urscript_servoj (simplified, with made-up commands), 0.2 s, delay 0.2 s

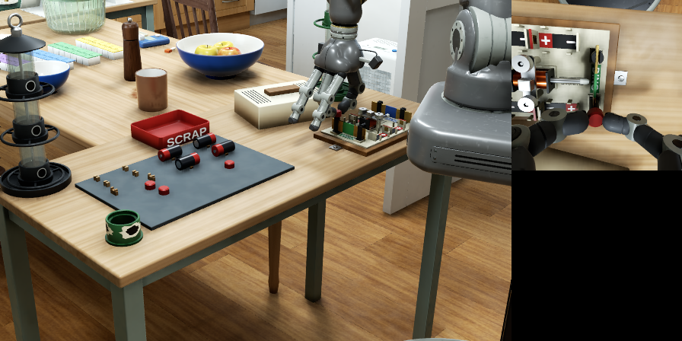R joints 65 26 30 128 -29 36 -96, 391 -244 826, 2 4 -100, 39 92 5, 15, tips 0 -21 158, 30 113 166, 0 17 160, -30 113 166. Torso joints 702. Base. Camera -20 1280 1403, 34 -84 -42, -93 -37 1
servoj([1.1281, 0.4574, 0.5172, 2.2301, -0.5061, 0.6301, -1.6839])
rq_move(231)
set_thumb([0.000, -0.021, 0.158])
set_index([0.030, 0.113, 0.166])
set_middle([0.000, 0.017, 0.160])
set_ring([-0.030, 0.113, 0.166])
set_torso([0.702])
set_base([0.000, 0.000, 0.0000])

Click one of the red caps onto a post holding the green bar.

servoj([1.1213, 0.4616, 0.5089, 2.2263, -0.5143, 0.6337, -1.6794])
rq_move(255)
set_thumb([0.000, -0.018, 0.156])
set_index([0.030, 0.112, 0.167])
set_middle([0.000, 0.012, 0.158])
set_base([0.000, 0.000, -0.0003])
